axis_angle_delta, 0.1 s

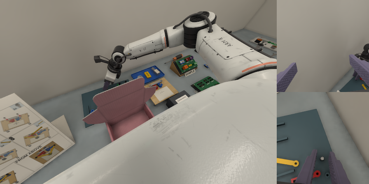R 568 -46 46, 26 42 -87, 85 -52 0, 29. L 407 295 513, 77 -58 -28, -63 -77 -13, 128. Base. Head -30 54. Camera 133 -37 508, 50 -30 -81, -51 -86 0

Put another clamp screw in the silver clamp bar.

right position: 0.0 0.1 -1.1; rotation: 0.19 -0.58 0.80 0.2
left position: 0.0 0.0 0.0
base: 0.0 0.0 0.0
